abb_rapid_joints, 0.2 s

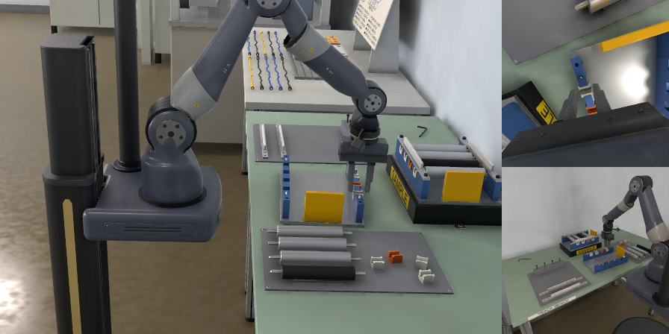R joints -3 38 90 0 52 97, 509 21 72, 0 0 -100, -100 7 0, 30. Torso joints 523. Base. Camera 181 -1448 756, 4 92 -40, 100 -3 4
MoveAbsJ [-2.6,38.5,89.9,0.1,51.5,96.6], vmax, fine, tool0;
g_MoveTo 30.4;
Set_torso [523.0];
Set_base [0.0,0.0,0.0];

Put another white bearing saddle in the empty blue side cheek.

MoveAbsJ [0.7,36.1,88.8,0.1,55.1,92.8], vmax, fine, tool0;
Set_base [0.0,-0.1,0.0];
